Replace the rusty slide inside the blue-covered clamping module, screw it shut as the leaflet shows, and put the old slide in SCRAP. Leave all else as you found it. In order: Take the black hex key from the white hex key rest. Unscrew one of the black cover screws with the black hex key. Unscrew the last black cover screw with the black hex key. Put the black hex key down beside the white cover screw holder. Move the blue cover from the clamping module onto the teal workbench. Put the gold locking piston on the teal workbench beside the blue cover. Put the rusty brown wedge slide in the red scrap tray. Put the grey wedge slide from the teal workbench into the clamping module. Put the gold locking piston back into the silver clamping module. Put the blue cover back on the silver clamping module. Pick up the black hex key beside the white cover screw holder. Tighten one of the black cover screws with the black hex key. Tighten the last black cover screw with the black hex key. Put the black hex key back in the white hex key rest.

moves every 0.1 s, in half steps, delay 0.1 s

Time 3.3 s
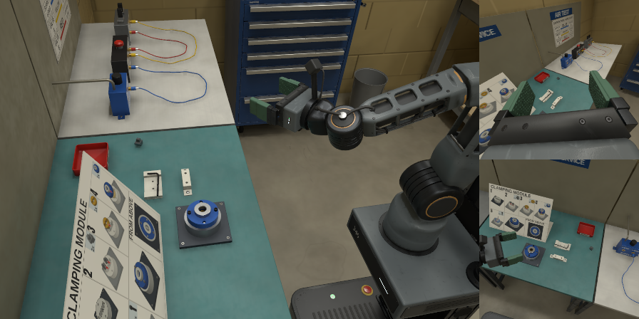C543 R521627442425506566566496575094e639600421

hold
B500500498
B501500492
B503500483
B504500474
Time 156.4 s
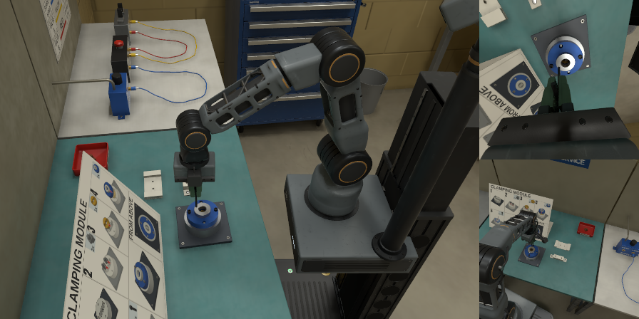C543 R480689423499600500599501517005e555603441

R486500497500388500500
R486500497500388500500
R486502497500388500500
R488502499500392500500
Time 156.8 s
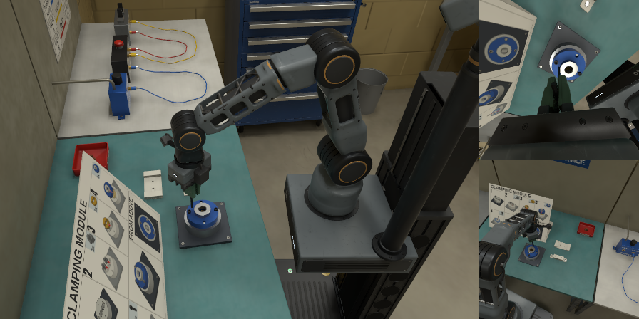C543 R478690422499600500555501584005e552603440

R490502499500410500500
R492504499500436500500
R496504500500464500500
R498502500500486500500
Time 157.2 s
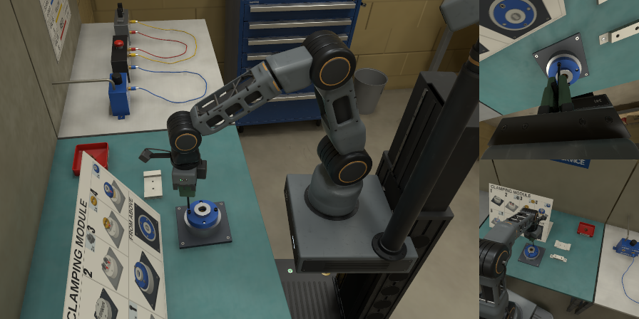C543 R476690422499600500499500600005e550604440

hold
hold
R502504500
R502510500
R502516500
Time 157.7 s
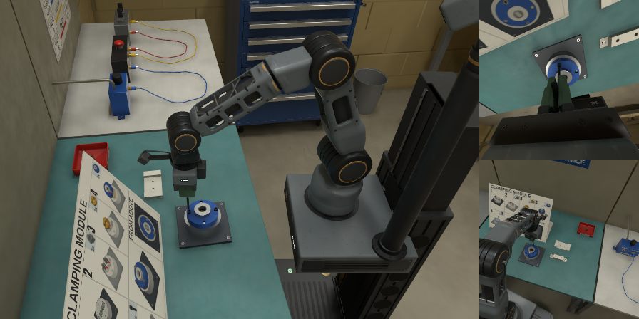C543 R476691422499600500496500600005e550604439

R500516500
R500510500
hold
hold
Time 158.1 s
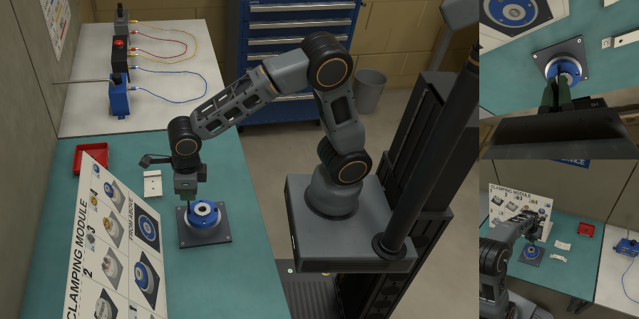C543 R476694422499600500496500600005e549605439

R500502500500548500500
R500502500500598500500
R500502500500616500500
R500502500500618500500
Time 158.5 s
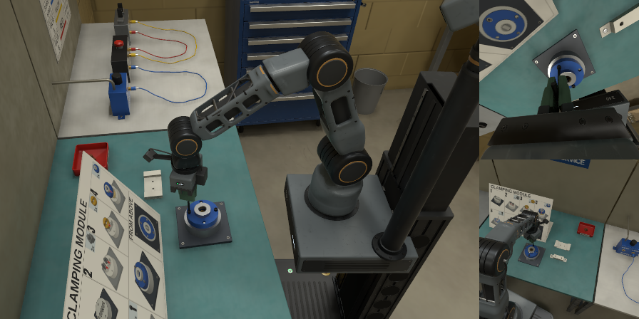C543 R476694422499600500531500595005e549605439

R500502500500620500500
R500502500500620500500
R500502500500620500500
R500502500500620500500
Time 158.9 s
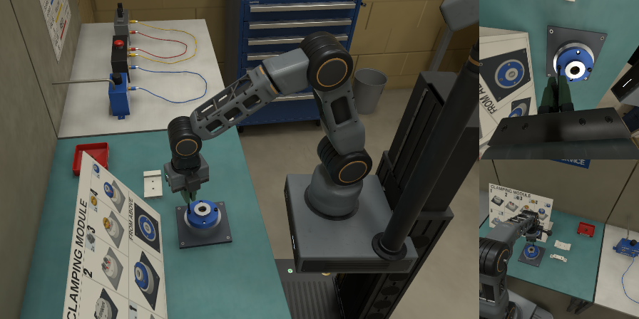C543 R476694422499600500593501537005e549605439

R500502500500620500500
R500502500500618500500
R500502500500620500500
R500502500500618500500
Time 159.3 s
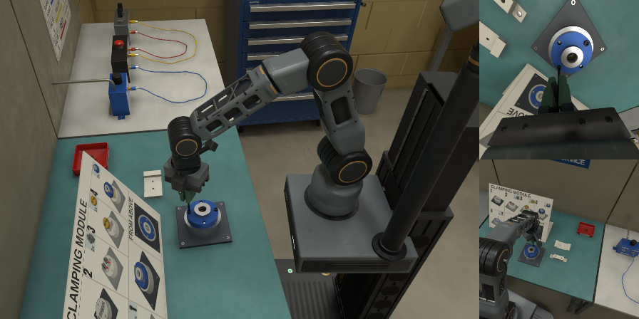C543 R476694422499600500587501451005e549605439

R500502500500618500500
R500502500500618500500
R500502500500620500500
R500502500500620500500
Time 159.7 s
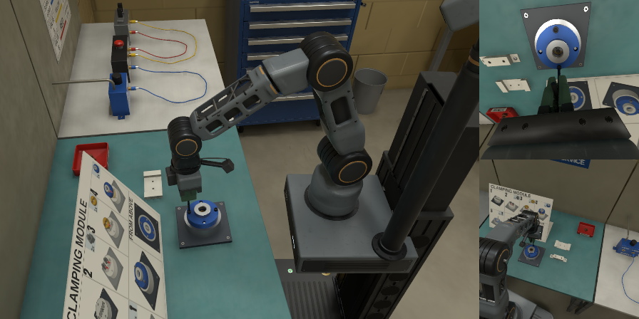C543 R476694422499600500518500402005e549605439

R500502500500620500500
R500502500500618500500
R500502500500620500500
R500502500500618500500
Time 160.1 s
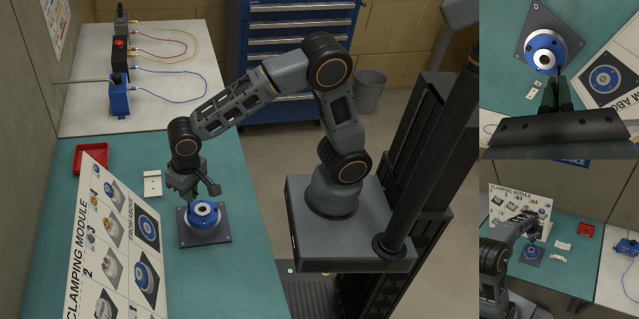C543 R476694422499600500435500424005e549605439

R500502500500618500500
R500502500500620500500
R500502500500620500500
R500500500500610500500
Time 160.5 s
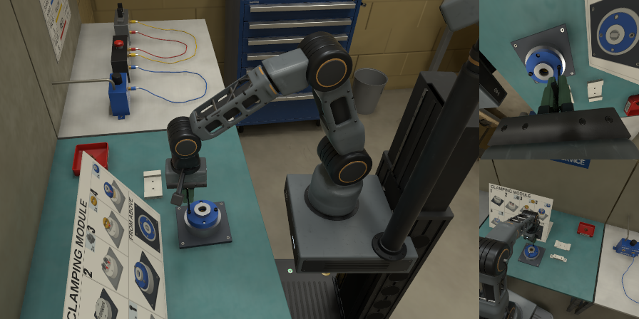C543 R476694422499600500400499502005e548605439

R500494500500572500500
R500486500500520500500
R500486500500456500500
R500494500500406500500
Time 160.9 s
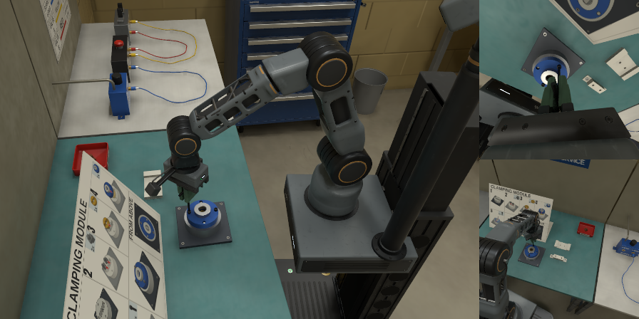C543 R476693422500600500414500551005e549605439

R500500498500384500500
R500500500500382500500
R500500500500382500500
R500500500500382500500
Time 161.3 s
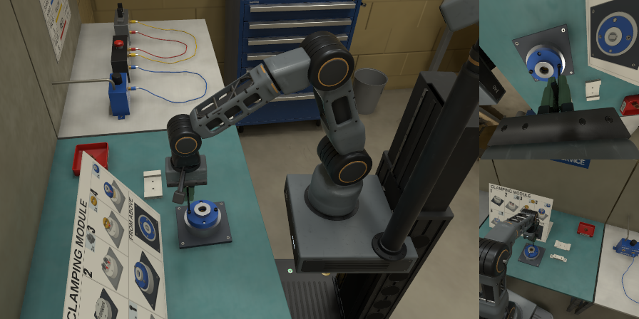C543 R476692422499600500403499476005e549604439

R500500500500380498500
R500500500500380498500
R500500500498382500500
R500500500498382500500
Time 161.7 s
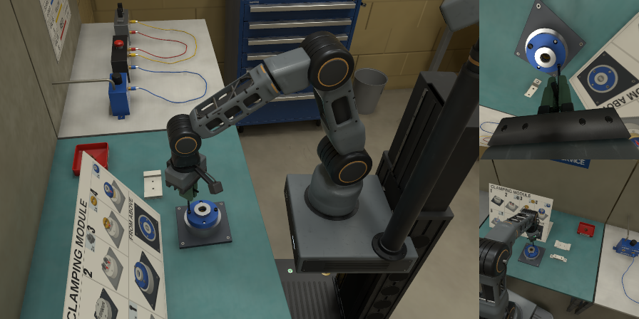C543 R476692422499600500456500410005e549604439

R500498502500380500500
R500500502500380500500
R500500500500380500500
R500500500500382500500
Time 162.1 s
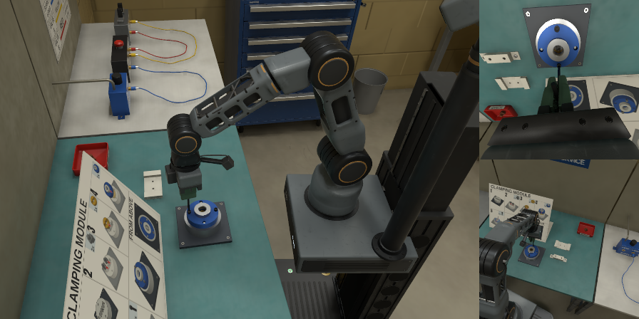C543 R476692422499600500542500409005e549604439

R500500500500380500500
R500500500500380500500
R500500500500380500500
R500500500500380500500
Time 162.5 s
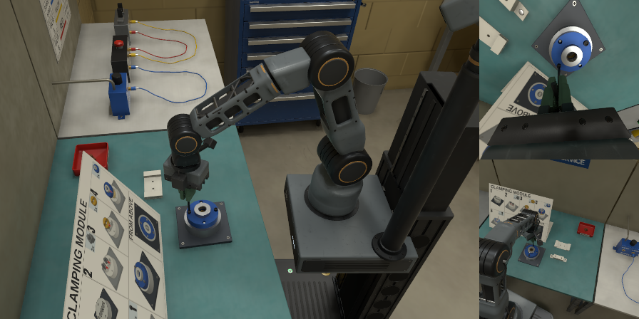C543 R476692422499600500597501475005e549604439

R500500500500380500500
R500498500500380500500
R500498500500382500500
R500500500500382500500
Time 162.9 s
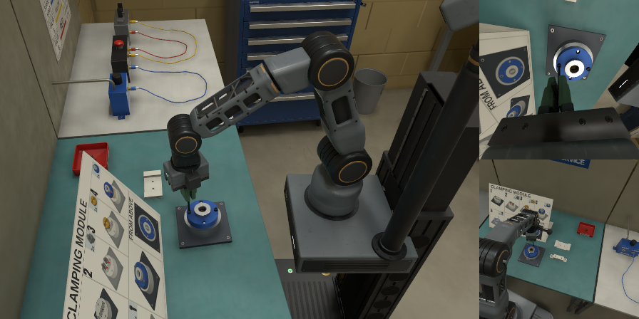C543 R476692422499600500581501559005e549604439

R500500500500380500500
R500502500500388500500
R500508500500430500500
R500514502500474500500
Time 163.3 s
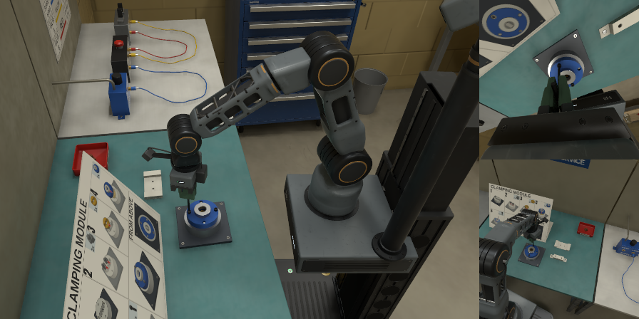C543 R476692422499600500508500600005e549604439

R500510502
R500504500
hold
hold
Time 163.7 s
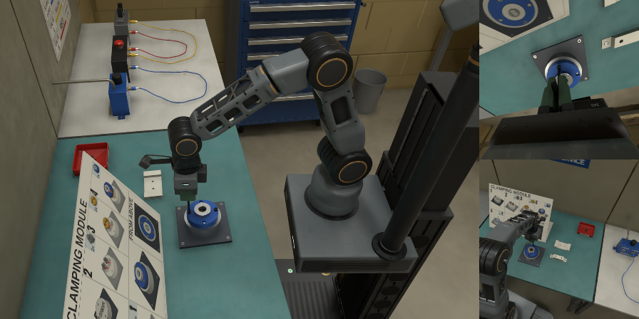C543 R476694422499600500496500600005e549605439

R500502500500548500500
R500502500500598500500
R500502500500618500500
R500502500500620500500
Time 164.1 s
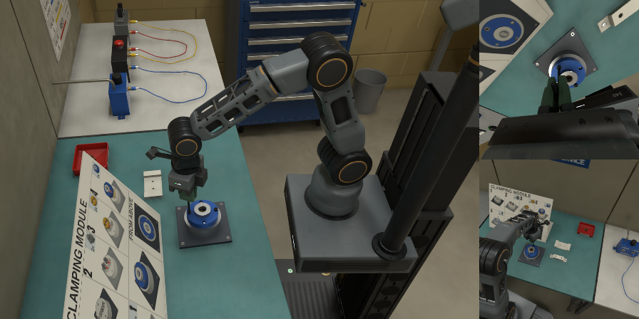C543 R476694422499600500541500591005e549605439

R500502500500618500500
R500502500500620500500
R500502500500620500500
R500502500500620500500
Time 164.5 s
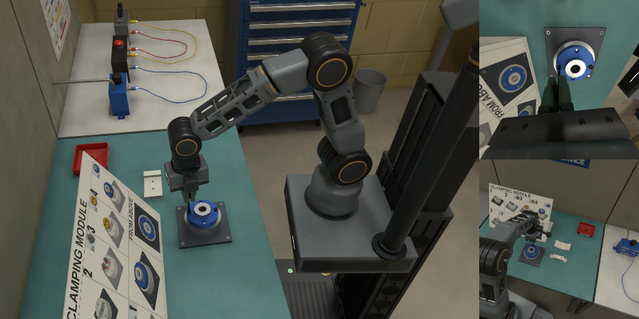C543 R476694422499600500597501526005e549605439

R500502500500618500500
R500502500500620500500
R500502500500620500500
R500502500500620500500
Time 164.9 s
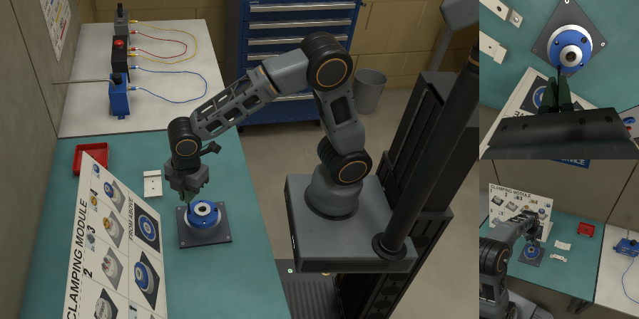C543 R476694422499600500581501442005e549605439

R500502500500618500500
R500502500500620500500
R500502500500618500500
R500502500500618500500
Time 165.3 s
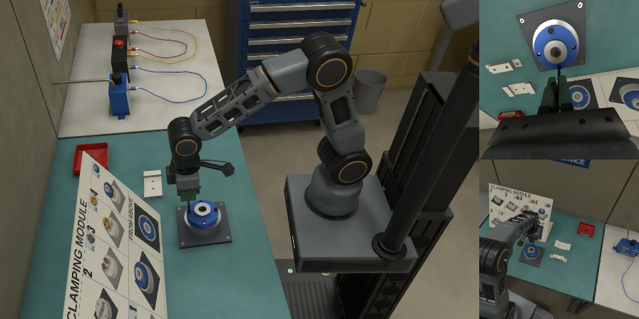C543 R476694422499600500506500400005e549605439

R500502500500618500500
R500502500500620500500
R500502500500620500500
R500502500500620500500
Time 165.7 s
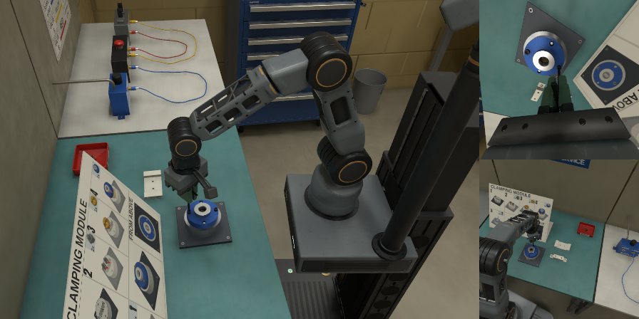C543 R476694422499600500427500431005e548605439

R500502500500620500500
R500502500500620500500
R500502500500618500500
R500500500500610500500
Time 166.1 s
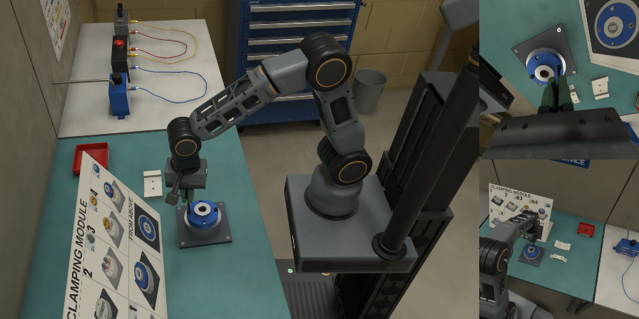C543 R476694422499600500401499513005e548605439

R500494500500570500500
R500486500500520500500
R500486500500456500500
R500494498500406500500
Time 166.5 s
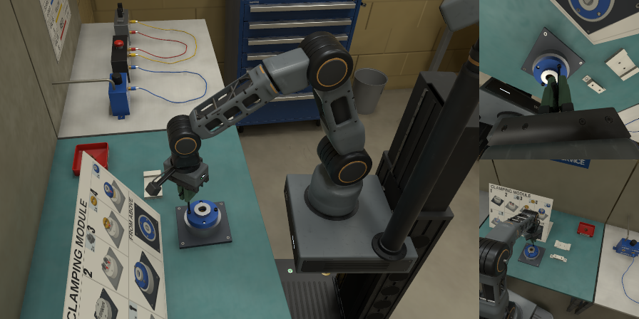C543 R476692422500600500412500547005e549605439

R500500498500384500500
R500500500500380500500
R500500502500382500500
R500500500500382500500
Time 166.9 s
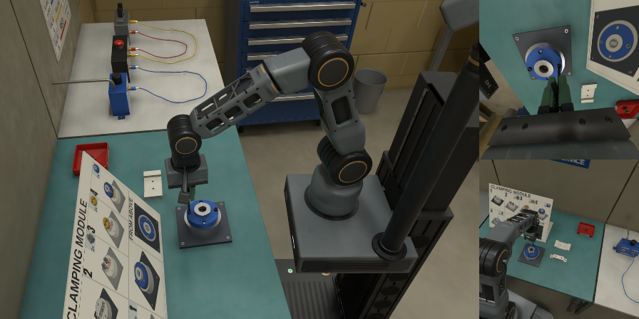C543 R476692422499600500406499466005e549604439

R500500500500380500500
R500500500500380498500
R500500500500380498500
R500500500498382500500
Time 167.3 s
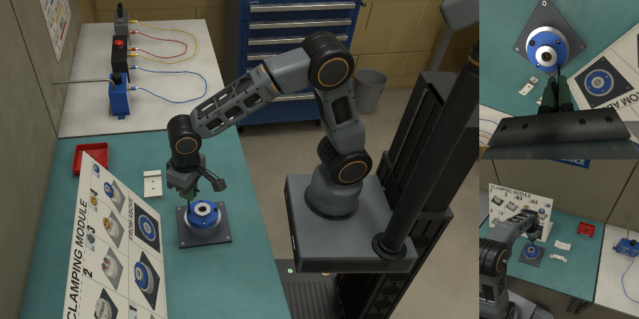C543 R476692422499600500467500406005e549604439

R500500500498382500500
R500500502500380500500
R500500500500380500500
R500498500500382500500
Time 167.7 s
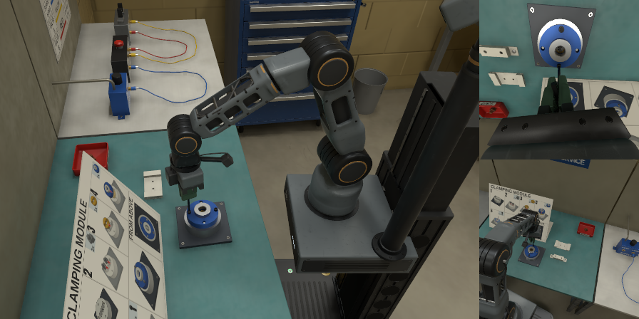C543 R476692422499600500552500415005e549604439

R500498500500382500500
R500500500500380500500
R500500500500380500500
R500500502500382500500
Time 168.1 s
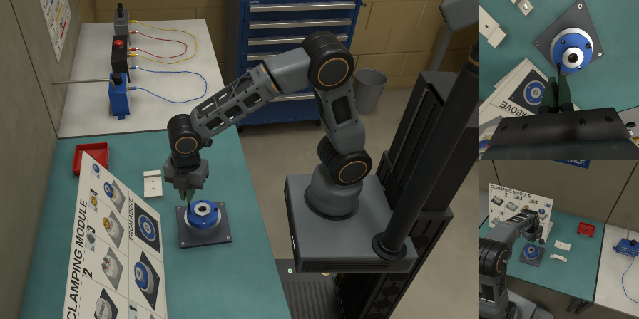C543 R476692422499600500599501486005e549604439

R500500502500380500500
R500500500500380500500
R500500500500380500500
R500500500500380500500
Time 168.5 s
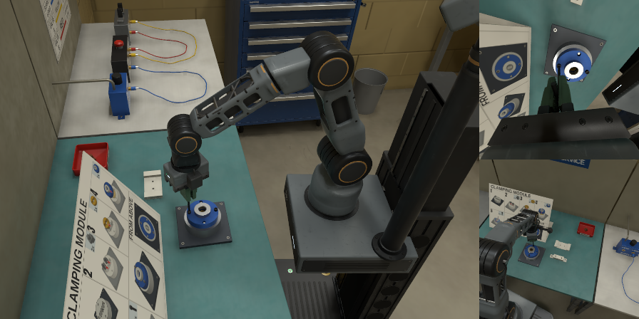C543 R476692422499600500574501568005e549604439

R500500500500382500500
R500500500500390500500
R500508500500428500500
R500514500
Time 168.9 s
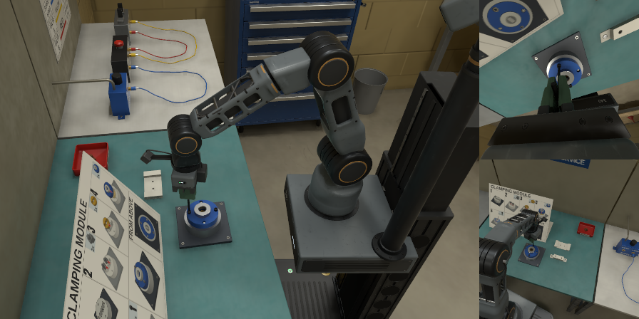C543 R476692422499600500501500600005e549604439

R500512500
R500504500500500500500
hold
hold
R500502500500550500500
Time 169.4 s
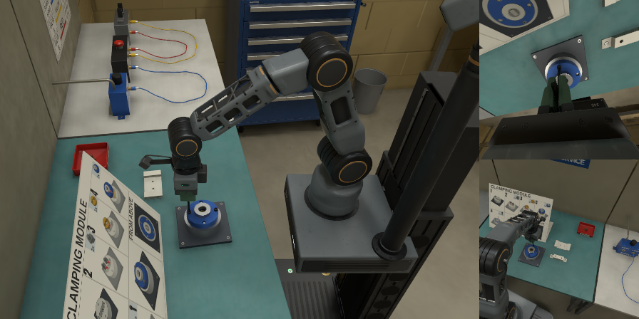C543 R476694422499600500496500600005e549605439

R500502500500598500500
R500502500500616500500
R500502500500618500500
R500502500500620500500
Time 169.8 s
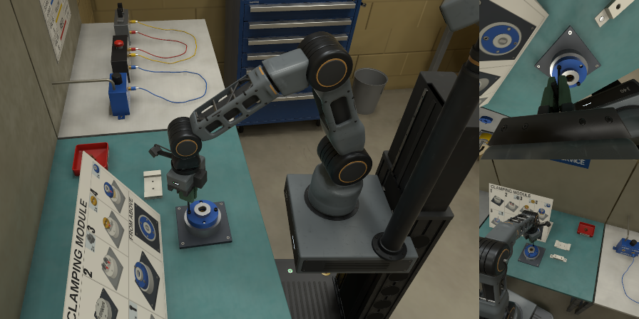C543 R476694422499600500550500586005e549605439

R500502500500620500500
R500502500500620500500
R500502500500620500500
R500502500500620500500
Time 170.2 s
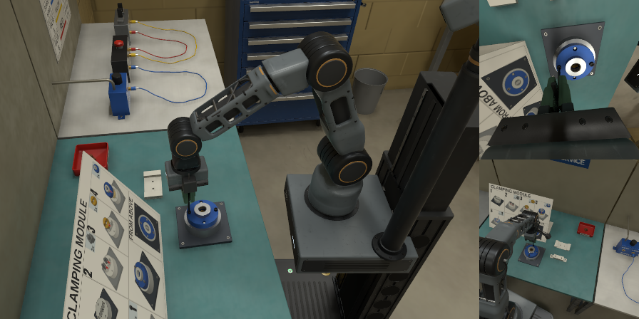C543 R476694422499600500599501516005e549605439

R500502500500618500500
R500502500500620500500
R500502500500620500500
R500502500500620500500
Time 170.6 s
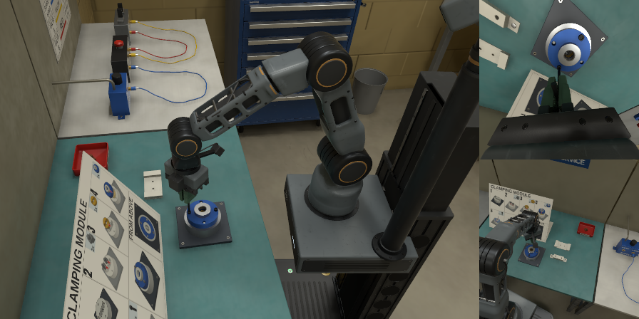C543 R476694422499600500575501433005e548605439

R500502500500618500500
R500502500500620500500
R500502500500620500500
R500502500500620500500
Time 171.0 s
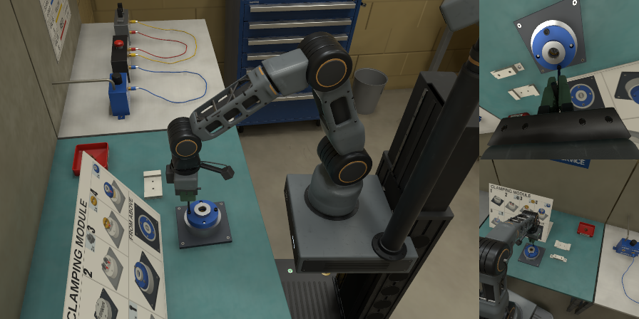C543 R476694422499600500496500400005e548605439

R500502500500620500500
R500502500500620500500
R500502500500620500500
R500502500500620500500
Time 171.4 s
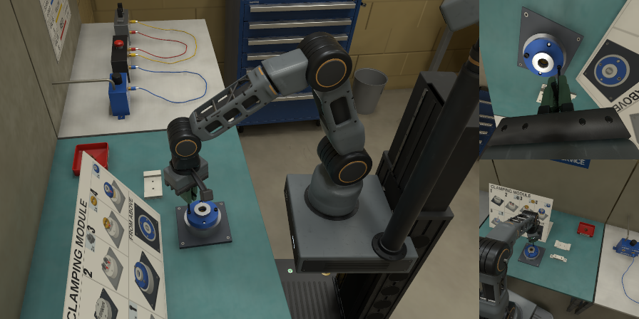C543 R476694422499600500420500440005e548605439

R500502500500620500500
R500502500500620500500
R500500500500612500500
R500494500500572500500
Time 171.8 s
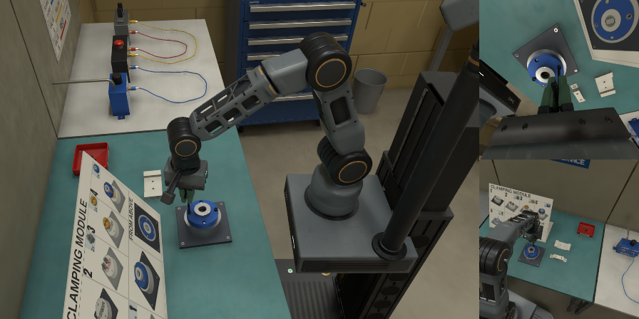C543 R476694422500600500403500523005e548605439

R500488500500518500500
R500486500500454500500
R500494498500406500500
R498500498500386500500
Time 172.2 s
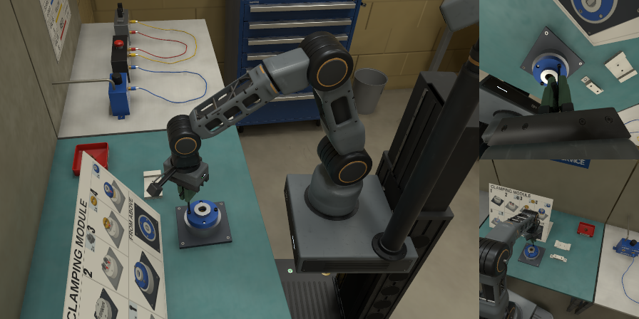C543 R476693422500600500408500539005e549605439

R500500500500382500500
R500500502500380500500
R500500500498380500500
R500500500498380500500
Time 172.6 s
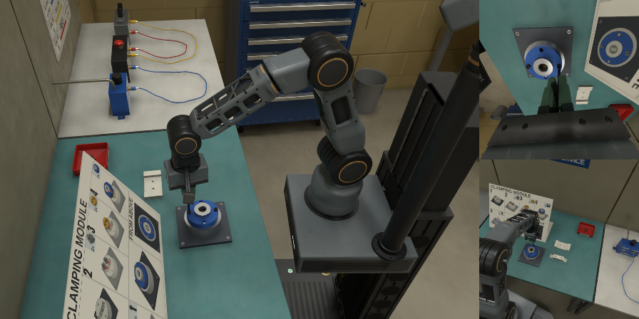C543 R476693422499600500410499456005e549605439

R500500500500380500500
R500500500500382500500
R500500500500382500500
R500500502500380500500
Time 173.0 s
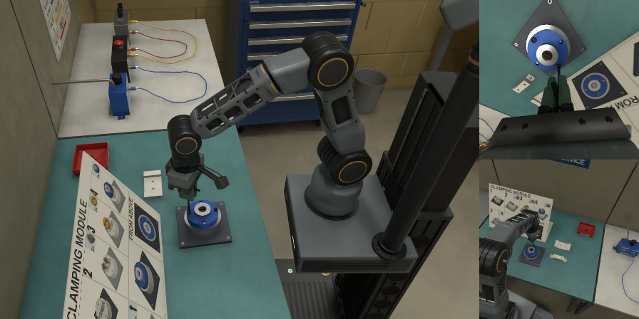C543 R476693422499600500477500403005e549604439

R502498502500380500500
R500498500500382500500
R500500500500380500500
R500500500500380500500
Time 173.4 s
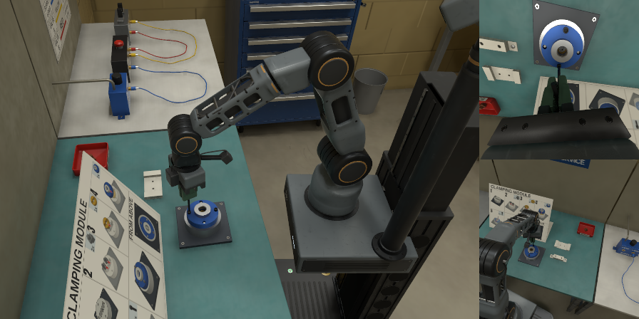C543 R476692422499600500561500421005e549604439

R500500500500380500500
R500500500500380500500
R500500500500382500500
R500500500500382500500
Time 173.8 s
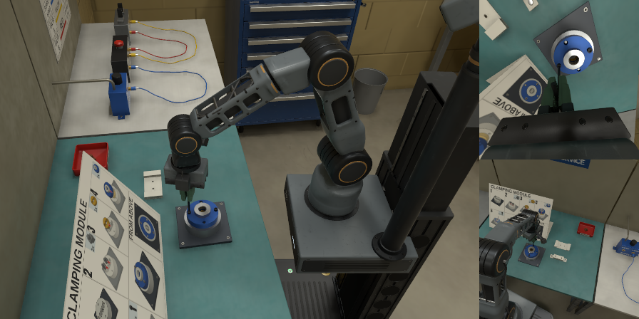C543 R476693422499600500600501497005e549604439

R500500500500382500500
R500500500500380500500
R500500500500380500500
R500500500500382500500
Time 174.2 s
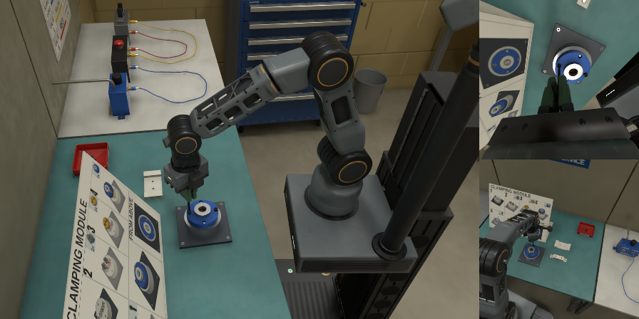C543 R476693422499600500566501575005e549604439

R498500500500390500500
R498508500500430500500
R500514500500474500500
hold
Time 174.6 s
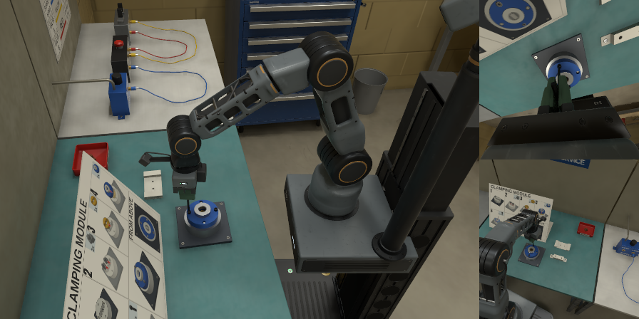C543 R476693422499600500498500600005e549605439

R500504500
R500502500
hold
R500502500500508500500
R500502500500548500500
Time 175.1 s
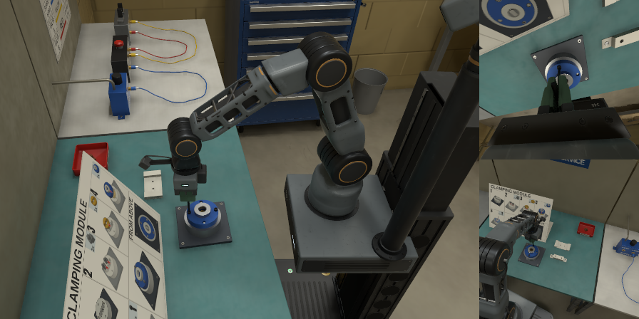C543 R476694422499600500497500600005e548605439

R500502500500592500500
R500502500500616500500
R500502500500620500500
R500502500500620500500
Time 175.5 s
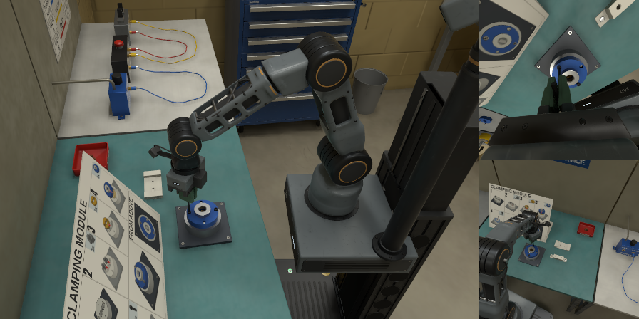C543 R476694422499600500550500586005e548605439

R500502500500620500500
R500502500500620500500
R500502500500618500500
R500502500500620500500
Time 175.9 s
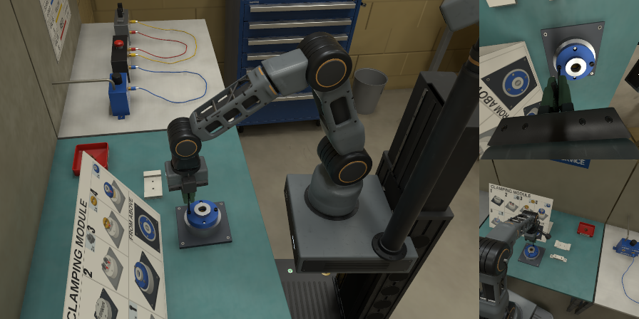C543 R476694422499600500599501515005e548605439

R500502500500620500500
R500502500500620500500
R500502500500618500500
R500502498500618500500
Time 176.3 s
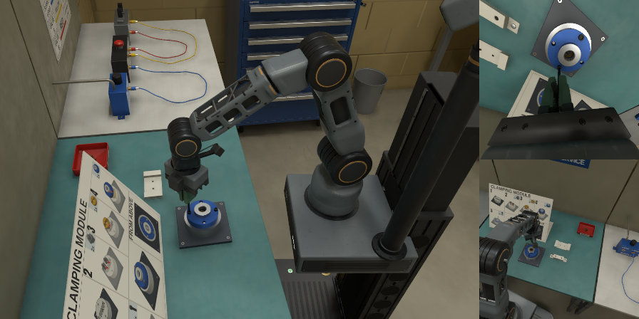C543 R476694422499600500574501433005e548605439

R500502498500620500500
R500502498500620500500
R500502500500620502500
R500502500500618502500
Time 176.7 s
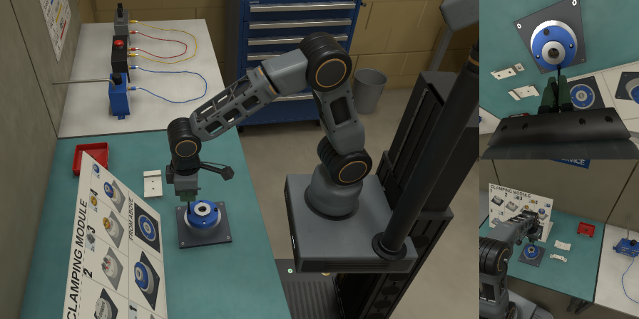C543 R476694422499600500495500400005e548605439

R500502500500618500500
R500502500500620500500
R500502500500620500500
R500502500500620500500
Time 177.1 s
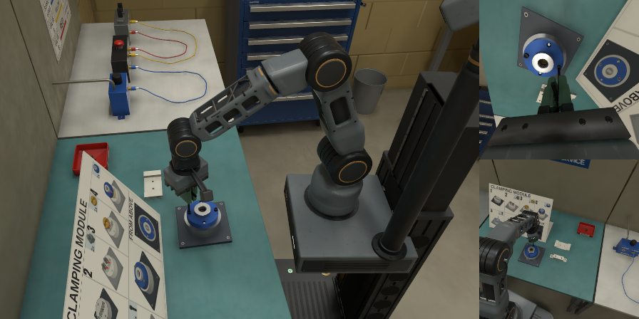C543 R476695422499600500420500440005e548605439

R500502500500618500500
R500502500500618502500
R500500500500612502500
R500494500500570500500
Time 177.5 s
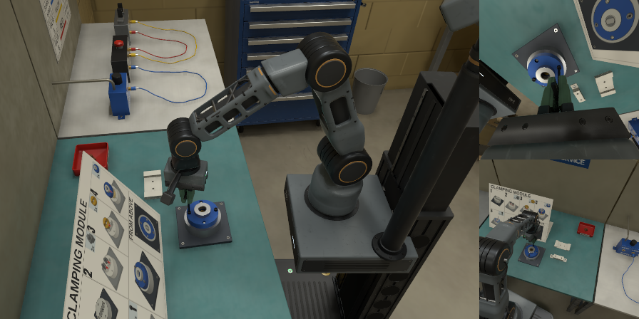C543 R476695422499600500403499524005e548605439

R498488500500518500500
R500488500500456500500
R500494500500406500500
R500498500500384500500
